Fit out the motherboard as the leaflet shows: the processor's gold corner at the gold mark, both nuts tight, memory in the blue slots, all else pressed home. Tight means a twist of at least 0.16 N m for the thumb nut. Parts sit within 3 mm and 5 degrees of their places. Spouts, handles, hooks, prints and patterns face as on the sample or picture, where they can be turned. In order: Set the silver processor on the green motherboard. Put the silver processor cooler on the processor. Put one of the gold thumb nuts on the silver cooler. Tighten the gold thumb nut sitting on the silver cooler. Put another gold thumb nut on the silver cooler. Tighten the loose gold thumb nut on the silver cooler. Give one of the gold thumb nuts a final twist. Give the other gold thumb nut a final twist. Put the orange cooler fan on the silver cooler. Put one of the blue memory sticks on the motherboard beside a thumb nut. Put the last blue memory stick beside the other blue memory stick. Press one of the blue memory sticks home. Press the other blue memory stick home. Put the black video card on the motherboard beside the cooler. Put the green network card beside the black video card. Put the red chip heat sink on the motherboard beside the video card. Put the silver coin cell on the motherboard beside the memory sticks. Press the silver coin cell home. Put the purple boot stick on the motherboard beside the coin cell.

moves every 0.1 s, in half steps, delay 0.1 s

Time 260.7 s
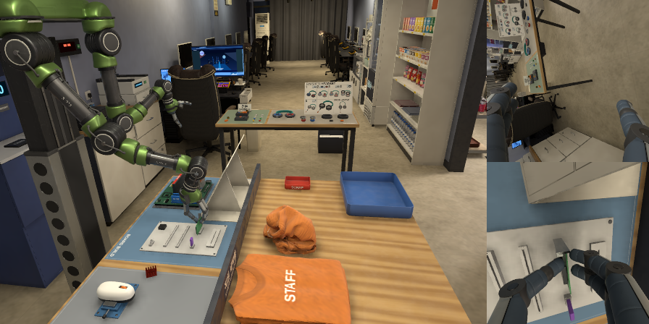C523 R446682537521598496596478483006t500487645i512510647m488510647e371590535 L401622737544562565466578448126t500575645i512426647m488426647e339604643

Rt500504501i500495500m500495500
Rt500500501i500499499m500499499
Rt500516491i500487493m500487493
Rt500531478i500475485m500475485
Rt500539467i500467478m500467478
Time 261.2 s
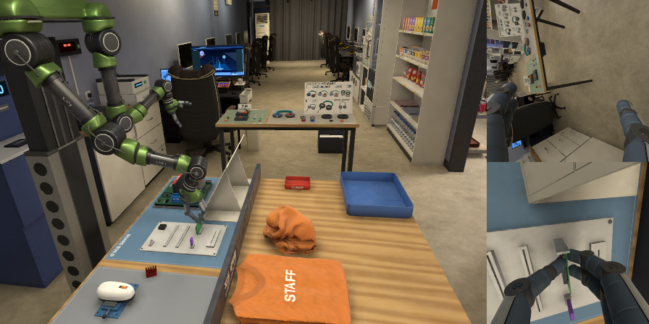C523 R446682537521598496596478483000t500491645i512506646m488506646e371590535 L401622737544562565466578448126t500575645i512426647m488426647e339604643

Rt500536470
Ri500467478m500467478
Rt500535472
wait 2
R496486498
R497470501
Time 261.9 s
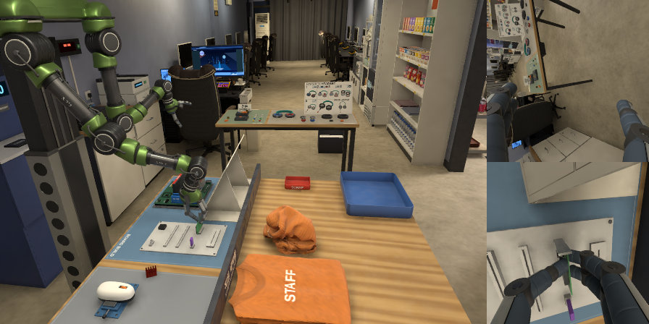C523 R446682537521598496596478483000t500494643i512505646m488506646e371590535 L401622737544562565466578448126t500575645i512426647m488426647e339604643

R491446511
R485428528
R466434561
R453450593
R441468616500500496500
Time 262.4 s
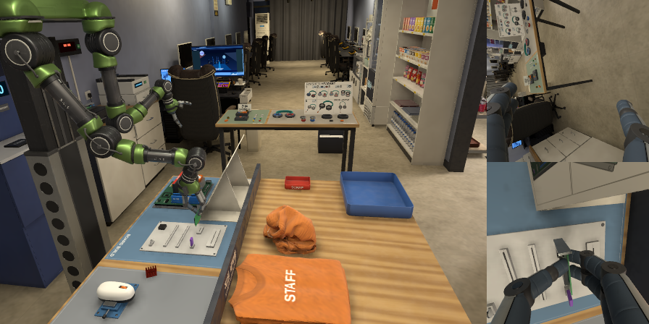C523 R444673541522598496596478483000t500494643i512505646m488506646e365593536 L402622737544562565466578448126t500575645i512426647m488426647e339604643

R438474626501500494500
R435478626502502492500
R435478626
R436478625
R438478626503500499500
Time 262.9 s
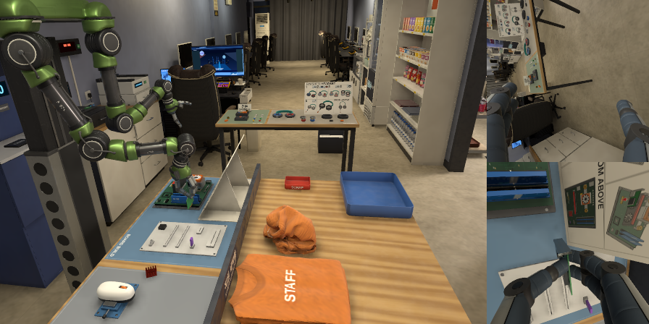C523 R432667565525597496595474483000t500494643i512505646m488506646e352599542 L401622737544562565466578448126t500575645i512426647m488426647e339604643

R438478626
R437478627503500504500
R437476627500498504500
R437476627499498506500t500534473i500466477m500466477
R438476626
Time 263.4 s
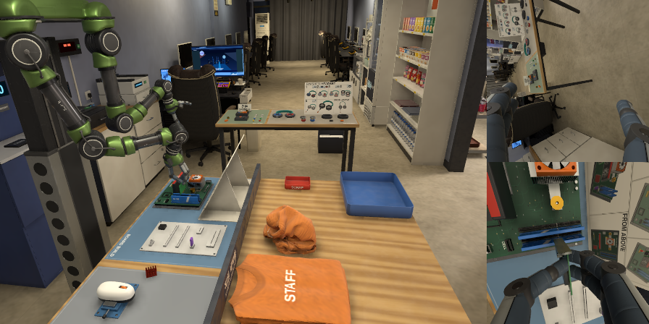C523 R420663591525597496595475482000t500494643i512505646m488505646e347599549 L402622737544562565466578448126t500575645i512426647m488426647e339604643

R438476626
R436478625
R435478626
R435486626
R438496626
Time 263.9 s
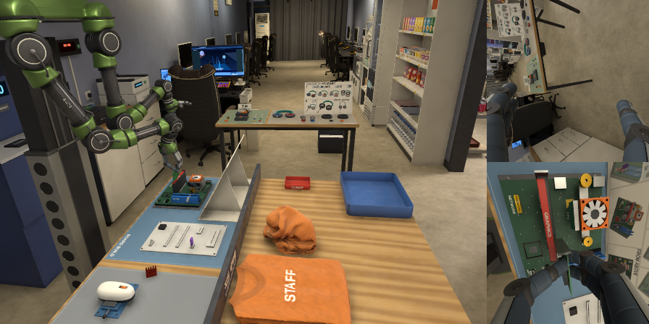C523 R407658617523597495596477483000t500494643i512505646m488505646e347597558 L402622737544562565466578448126t500575645i512426647m488426647e339604643

R443524612
R452552595
R464578565
R476590539
R486580517
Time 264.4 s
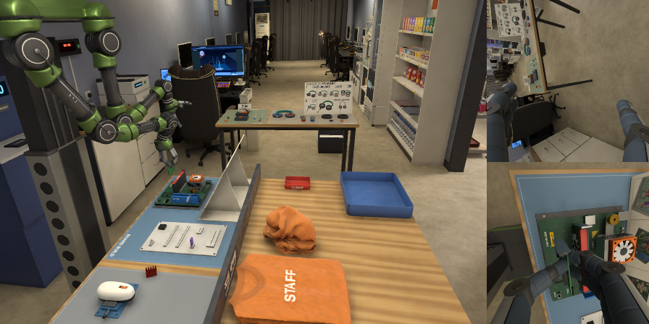C523 R397664639523597495596477483000t500494643i512505646m488505646e349592571 L401622737544562565466578448126t500575645i512426647m488426647e339604643

R494560506
R497534501
R498516499501498498500
hold
hold
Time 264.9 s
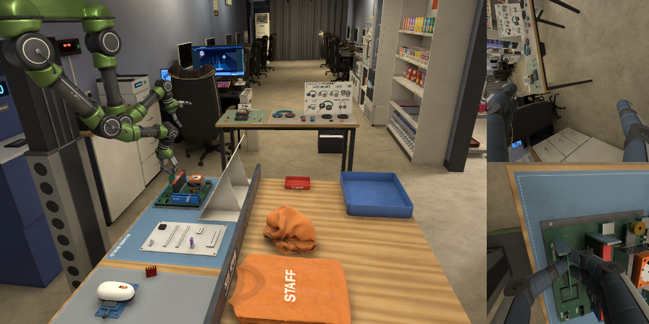C523 R396676642523597496596477483000t500494643i512505646m488505646e351589575 L402622737544562565466578448126t500575645i512426647m488426647e339604642

hold
R496504498
R496510498499502502500
R496516498
R498520499
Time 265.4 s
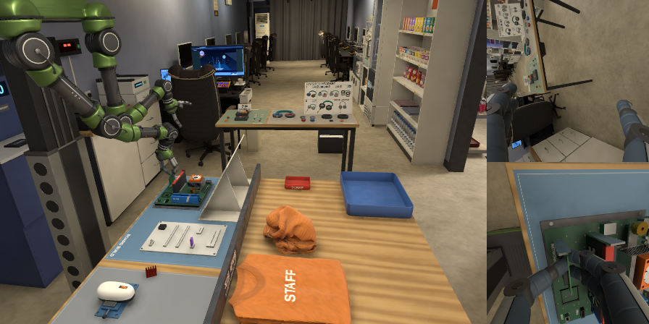C523 R396678642523597496596477484000t500494643i512505646m488505646e351589576 L401622737544562565466578448126t500575645i512426647m488426647e339604642

R499524497
R499528497
R501528498
R500534496
R501534494t500535472i500468479m500468479
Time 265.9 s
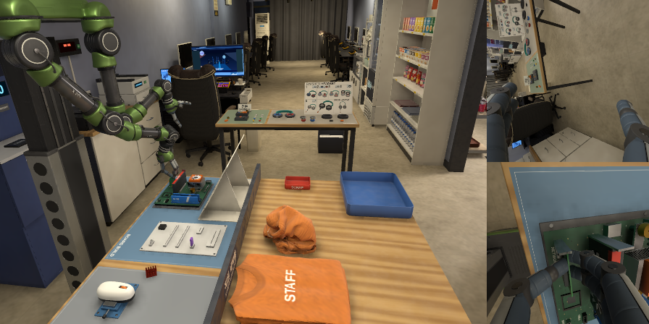C523 R396681642523597495596477483000t500494642i512505645m488505645e354586579 L401622737544562565466579448126t500575645i512426647m488426647e339604642

hold
hold
hold
Rt500532475
R503526495
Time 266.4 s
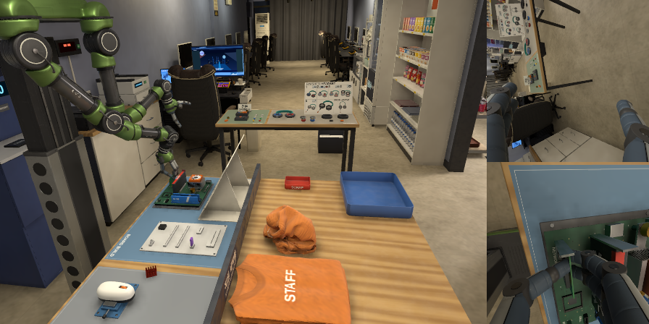C523 R396682642523597495596476483000t500496640i512506646m488506646e354585580 L401622737544562565466579448126t500575645i512426647m488426647e339604643

R503522495
R500512496
R500504496t500518490i500481491m500481491
R500500496t500501500i500499500m500499500
R500498496t500499500i500501500m500501500
R499498497500500500500t500498500i500502500m500502500
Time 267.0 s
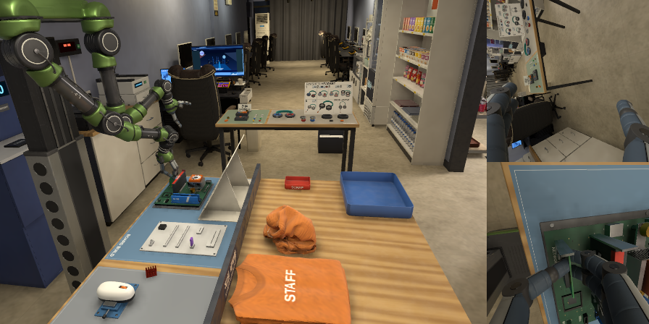C523 R396681642523597495596477483000t500495641i512507646m488507646e353587578 L401622737544562565466578448126t500575645i512426647m488426647e339605643

R499496497i500502499m500502499
hold
R499488497t500500499i500501500m500501500
R499476497
R497450496
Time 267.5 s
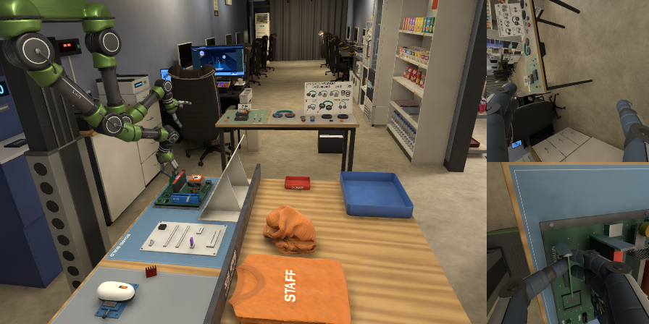C523 R396681642523597495596477483001t500492641i512509646m488510646e353587578 L402622737544562565466578448126t500575645i512426647m488426647e339604643

R497420494
R500412468499498502500t500489502i500512500m500512500
R503430429501494503500t500477504i500521500m500521500
R506460389500490504500t500477504i500521500m500521500
R509488363499488506500
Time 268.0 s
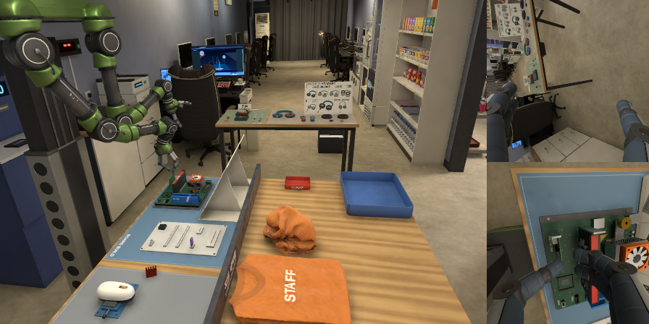C523 R396668638522597496596477484021t500482642i512519646m488519646e348593570 L402622737544562565466578448126t500575645i512426647m488426647e339604642

R510504353499488506500t500493501m500506500
R510512350499488506500t500497501
R510516350501490503500
R508516349503490499500
R508516349504492493500
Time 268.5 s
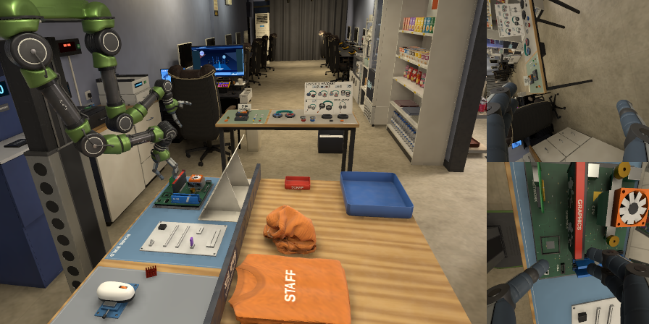C523 R399667610519598498598481492050t500466645i512533646m488532646e341600552 L402622737544562565466578448126t500575645i512426647m488426647e339604643

R508514349505492491500
R507516351504492489500
R507516351502490488500
R507516351500490488500
R509516352496488491500
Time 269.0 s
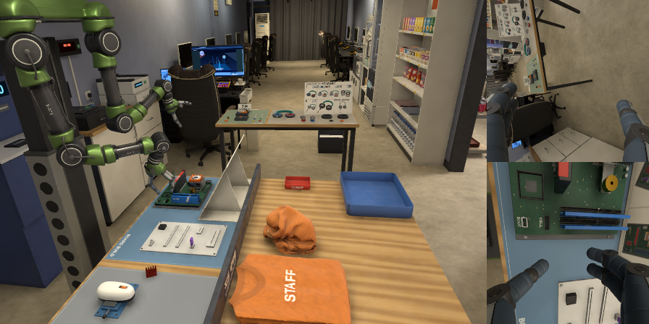C523 R401671580524597503597476497050t500466645i512533646m488532646e328604538 L401622737544562565466578448126t500575645i512426647m488426647e339604643

R509514352495486493500
R509514352491484495500
R510516353489484499500
R510516353487482502500
R511516351487482507500
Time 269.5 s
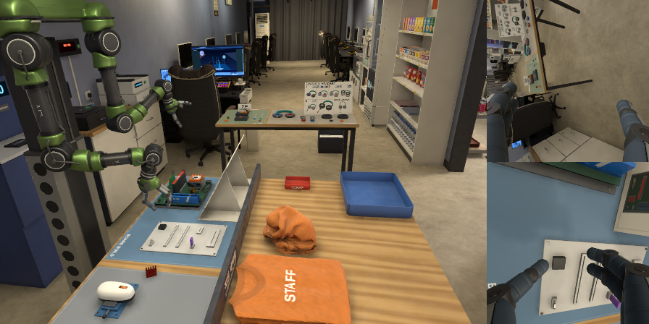C523 R403674550528596503596472508050t500466645i512533646m488532646e320604534 L402622737544562565466578448126t500575645i512426647m488426647e339604643

R511514351488484509500
R511514351490484515500
R513516352490486518500
R514514350493488521500
R514514350497490526500
